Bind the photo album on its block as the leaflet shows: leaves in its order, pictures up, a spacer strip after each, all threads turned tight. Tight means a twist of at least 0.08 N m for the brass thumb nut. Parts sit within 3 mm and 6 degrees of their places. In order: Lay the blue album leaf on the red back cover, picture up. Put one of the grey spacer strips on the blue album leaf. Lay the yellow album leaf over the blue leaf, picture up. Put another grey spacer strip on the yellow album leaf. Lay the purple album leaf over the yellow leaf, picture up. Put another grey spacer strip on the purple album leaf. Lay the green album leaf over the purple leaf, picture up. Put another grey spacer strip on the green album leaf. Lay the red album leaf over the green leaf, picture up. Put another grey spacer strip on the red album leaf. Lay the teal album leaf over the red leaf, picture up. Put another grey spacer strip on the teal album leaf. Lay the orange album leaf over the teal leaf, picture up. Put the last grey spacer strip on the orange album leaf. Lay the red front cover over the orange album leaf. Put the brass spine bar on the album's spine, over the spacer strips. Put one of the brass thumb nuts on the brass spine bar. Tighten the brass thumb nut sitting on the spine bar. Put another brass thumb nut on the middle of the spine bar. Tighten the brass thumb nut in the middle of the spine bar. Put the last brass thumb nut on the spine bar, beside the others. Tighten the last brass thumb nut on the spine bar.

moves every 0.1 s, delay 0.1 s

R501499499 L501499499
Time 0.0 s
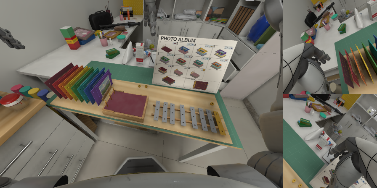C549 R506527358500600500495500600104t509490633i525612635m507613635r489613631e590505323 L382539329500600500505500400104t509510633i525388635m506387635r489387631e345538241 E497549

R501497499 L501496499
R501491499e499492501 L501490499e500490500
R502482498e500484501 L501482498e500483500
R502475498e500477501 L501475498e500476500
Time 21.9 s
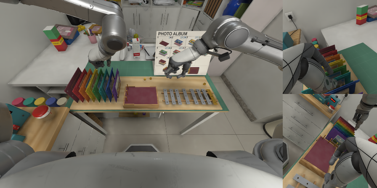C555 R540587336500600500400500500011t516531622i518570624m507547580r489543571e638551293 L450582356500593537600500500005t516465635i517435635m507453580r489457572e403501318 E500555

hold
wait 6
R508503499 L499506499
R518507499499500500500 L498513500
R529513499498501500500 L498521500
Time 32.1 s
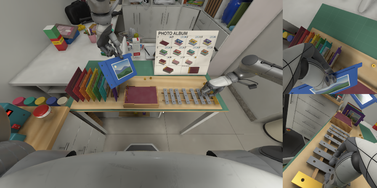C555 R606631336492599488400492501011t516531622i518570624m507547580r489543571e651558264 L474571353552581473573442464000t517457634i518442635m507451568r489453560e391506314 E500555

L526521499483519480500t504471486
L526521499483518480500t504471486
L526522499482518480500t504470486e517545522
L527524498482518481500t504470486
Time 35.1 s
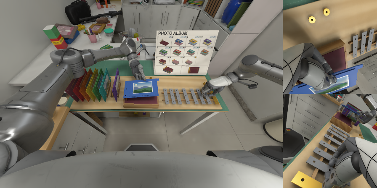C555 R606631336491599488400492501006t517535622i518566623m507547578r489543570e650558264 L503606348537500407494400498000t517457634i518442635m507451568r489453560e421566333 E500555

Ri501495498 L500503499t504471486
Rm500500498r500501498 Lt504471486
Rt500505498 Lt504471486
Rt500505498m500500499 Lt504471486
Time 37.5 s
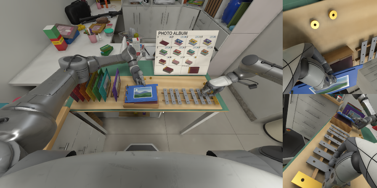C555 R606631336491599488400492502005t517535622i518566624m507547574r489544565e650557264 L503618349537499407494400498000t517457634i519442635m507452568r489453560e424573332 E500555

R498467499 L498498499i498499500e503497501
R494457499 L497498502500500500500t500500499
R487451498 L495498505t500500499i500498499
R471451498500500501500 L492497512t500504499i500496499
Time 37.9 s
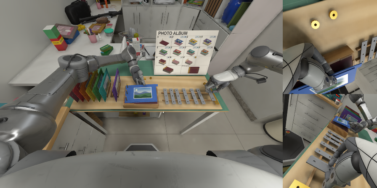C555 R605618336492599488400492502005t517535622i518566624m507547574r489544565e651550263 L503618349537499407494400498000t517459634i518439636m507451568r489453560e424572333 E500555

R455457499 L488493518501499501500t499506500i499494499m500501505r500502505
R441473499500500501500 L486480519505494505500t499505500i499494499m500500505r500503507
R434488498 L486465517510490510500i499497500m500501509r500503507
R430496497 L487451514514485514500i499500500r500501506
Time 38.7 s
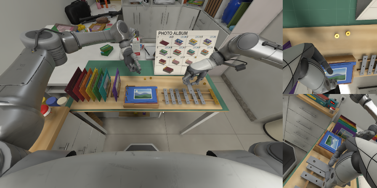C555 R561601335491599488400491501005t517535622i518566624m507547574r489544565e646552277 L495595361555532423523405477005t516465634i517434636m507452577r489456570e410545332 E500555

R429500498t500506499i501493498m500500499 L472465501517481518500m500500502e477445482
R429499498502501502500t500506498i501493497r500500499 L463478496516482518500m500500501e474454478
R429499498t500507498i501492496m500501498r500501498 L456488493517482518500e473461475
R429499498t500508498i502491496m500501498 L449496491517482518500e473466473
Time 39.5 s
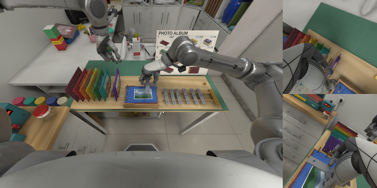C555 R504601335489599489401489501005t517536622i519566624m507548570r489546563e617567314 L463582361550585485578448467005t516465634i517434636m507453580r489456571e388510313 E500555

R448504498t500504499i501494497 L448505489517482519500
R460507498t499503499 L448506489516481519500e495488488
R471509498t500503499i501495498m500499502r500499502 L450507490516481519500e500491494
R483511499t500503499 L456511491514483518500
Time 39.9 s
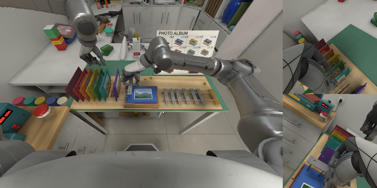C555 R483602334488599490401488501006t517536622i518566624m507549568r489546560e598572325 L441585359527595517595476481005t516465634i517434636m507453580r489456571e382503304 E500555

R492509499t500503499m500499503r500499503 L464516492512486515500
R497506499t500503499 L477521495507491511500
Rt500503499 L487521497504495507500
Rt500504499 L496516498
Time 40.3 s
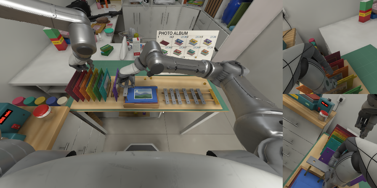C555 R478606334488599490401488501006t517535622i518566624m507548571r489545563e594575326 L424591357504593537600497497005t516465634i517434636m507453580r489456571e382504305 E500555

Rt500504499 L499509498
R501499499t500504499 L501503499
Rt500504499
hold
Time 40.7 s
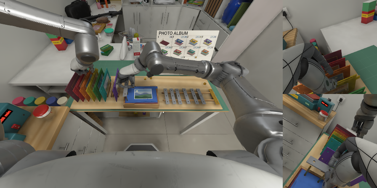C555 R477606334487599491401487501006t517535622i518566624m507548571r489545564e594575326 L423596357501593538600500499005t516465634i517434636m507453580r489456571e383506307 E500555

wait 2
R501499499
R502499499 L502499499
Rt500503499
hold
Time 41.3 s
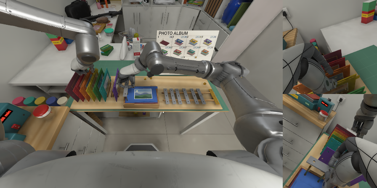C555 R478606334487599491401487501006t517535622i518566624m507548571r489545564e594575326 L423596357501593538600500499005t516465634i517434636m507453580r489456571e384506307 E500555

hold
Rt500504499
Rt500504499i501495497
Rt500504499
Rt500504499
Rt500505499i501494498m500500499r500500499
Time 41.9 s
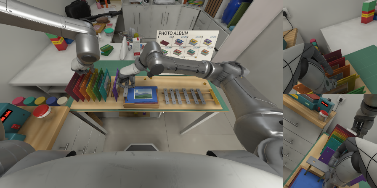C555 R478606334487599491401487501006t517535622i519566624m507548571r489545564e594575326 L423596357501593538600500499005t516465634i517434636m507453580r489456571e384506307 E500555

Rt500506498i501493497m500500498r500501498
R501501499t500507498i501492497 L502503498500499501500
R501504499500499501500t500506498i501493497m500501498r500501498 L503507497500499502500
R501506499499498501500t499506499m500501498 L504511497
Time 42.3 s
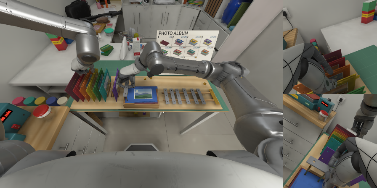C555 R478606334487599491401487501006t517535622i518566624m507548570r489546562e594575326 L423596357500593538600500500005t516465634i517434636m507453580r489456571e384506308 E500555

R501507499499498500500t499505499 L504512497500500502500
R501507498t499505499i501494497 L503512498
R501507498t499504498m500500501 L502512498
R500505498t500504499i501495498m500499502r500499501 L500510499
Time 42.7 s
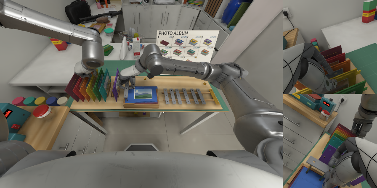C555 R478609334487599489401487499006t517535623i518566624m507549568r489546561e594577325 L424601356497593537600503500005t516465634i517434636m507453580r489456571e387509312 E500555

R500503499t499503499i501496498m500499503r500499502 L500507499
Rt499505499i501495498
R501500499t500505499
Rt500505499
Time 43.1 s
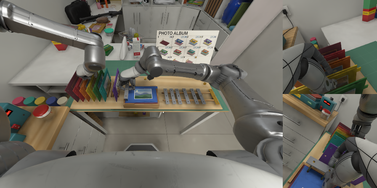C555 R478611334487599489401487499006t517535622i519566624m507548571r489545562e594578325 L424605356497593537600503500005t516465634i517434636m507453580r489456571e388511313 E500555

Rt500504499
Rt500503499i501496498
Rt499503499m500500501r500500501
Rt499503499m500500502r500499502
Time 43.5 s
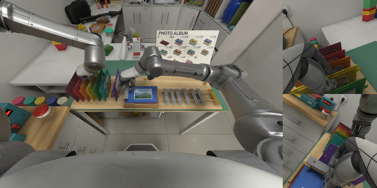C555 R478611334487599489401487499006t517535623i519566624m507548571r489545563e594578325 L424605356497593537600503500005t516465634i517434636m507453580r489456571e388511313 E500555

Rt499503499
R501500499t499503499i500496498 Li500502500
R501502499499500499500t499503499r500500501 Lt500497501i500505500
R500505499498499498500t499504499 L501500499i500505500
R500509499t500504499 Lt501496500i501506500
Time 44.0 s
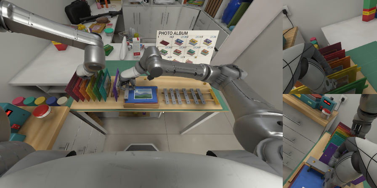C555 R478611334488599489401488499006t517535623i518566624m507548573r489545565e594578325 L424605356497593537600503500004t516465634i517436636m507453580r489456571e388511313 E500555

R500513499499500499500t500504499i501495498m500500499r500500499 Lt501494500i501506500
R500515499t500504499 Lt501494500i501506500
R500515499t500504499 Li500501499
R501514499t500504499 Lt501491496i502512495m500500499r500500499
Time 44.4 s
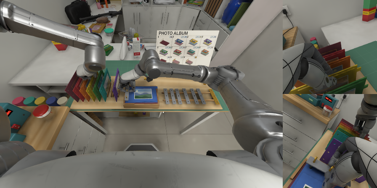C555 R478616334490599487401489499006t517535623i518566624m507548572r489545565e593580325 L424605356497593537600503500000t517460635i518441637m507453580r489456571e388511313 E500555

R501511499t500504499 Lt502479491i504523490m500500496r500500497
R501506499t500504498 L501499499t504469484i506531483
Rt500504498i501496498 Lt504469485m500500497r500500497
Rt500504499 Lt504468485i506532483m500500497r500500497
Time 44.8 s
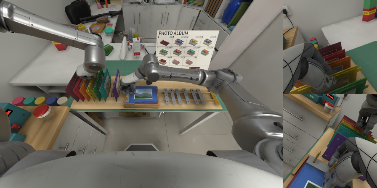C555 R478621334490599487401489499006t517535623i518566624m507548572r489545564e593583323 L424605356497593537600503500000t517459634i518444636m507453577r489456569e388511313 E500555

Rt500505499i501494498 Lt503469486i506532484m500500497r500500497
Rt500507498i501492496m500500498r500501498 Lt503469486m500500497r500500497
Rt500507498i501492497m500501497 Lt503469486m500500497r500499497
Rt500507498i501493497r500501497 Lt503469486m500500497r500499497
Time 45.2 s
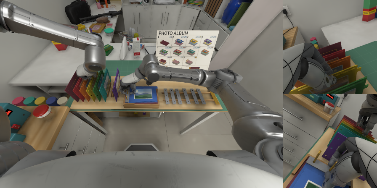C555 R478621334490599487401489499006t517535622i519566624m507548572r489545564e593583323 L424605356497593537600503500000t517458634i518443636m507453573r489456565e388511313 E500555

Rt499506498m500501498r500501498 L501498499t503469486m500500497r500499497
Rt499506498m500500499 Lt503469486m500500497
Rt499505498i501494497 Lt503469485m500499497r500499498
Rt499505499m500499501r500500501 Lt503469485i506532483
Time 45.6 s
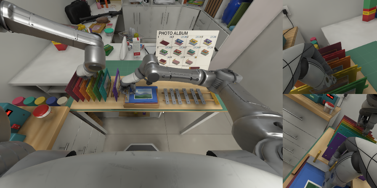C555 R478621334490599487401489499006t517535622i518566624m507549568r489546561e593583323 L424605356497593537600503500000t517458634i518443636m507453570r489455562e388511313 E500555

Rt499505499 Lt503469485r500498499
Rt500503500i501497499 L501494499t503469485e503495500
Rt500501500i500499500m500501499r500500499 L501485499t503469485
R500498499t500500499i500501500 L502472499t503469486
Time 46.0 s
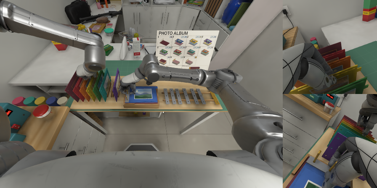C555 R478621334490599487401489499006t517535623i518566624m507548569r489546562e593583323 L424604356497593537600503500000t517459634i518444636m507452568r489453560e388511313 E500555

Rt500499500 L501460499t503469486
R500495499t500498500i500502500 L500449499t503469486
R501491499t500498500 L500440499t504469486
R501482499t499497500i499503500m500500501r500500501 L504436499498501499500t504469486
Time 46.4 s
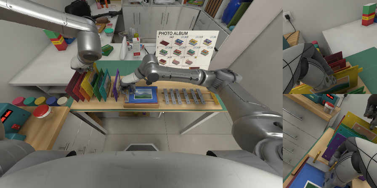C555 R478621334490599487401489499008t517534622i518567624m507549568r489546561e593583323 L425590356498593537600503500000t517459634i518444636m507452568r489453560e385503307 E500555

R501470499m500499505r500498505 L510437499496504496500t504469486e495475475
R508460499m500500506r500497507 L518449499492509492500t504469486
R523454499m500500506r500498507 L528470499487514487500t504469486
R541462500500501501500m500500506r500499506 L535490499484517483500t504469486
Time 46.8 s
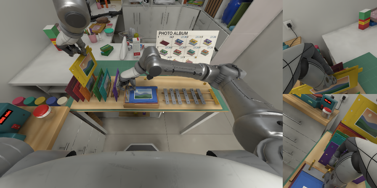C555 R479610334489599487401489499011t517532622i518570624m507548572r489544565e594576326 L428565356505595532600497494000t517459634i518444636m507452568r489453560e382493296 E500555

R558480500m500499505 L539505499482519481500t504469486
R568495500m500499504 L540512499482519481500t504469486i506531484
R572502500499501500500r500500501 L539516500482519481500t504469486
R572504500m500500502 L539517500483519480500t504469486
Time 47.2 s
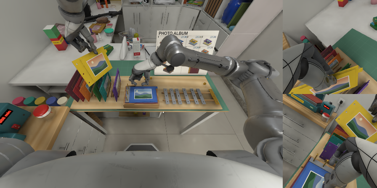C555 R500600334488599488401488500011t516531622i518570624m507547579r489543571e613568317 L444565354533594503591469474000t517459634i518444636m507452568r489453560e381497298 E500555

R571506500500501500500e550486453 L539518499483519479500t504468485e505526523
R571507500e544484452 L539520499482518480500t503468485e509528526
R571509501499500500500e538486452 L540520499482518480500t503469485
R571511501499500500500e531487454 L541521499482518480500t503469485
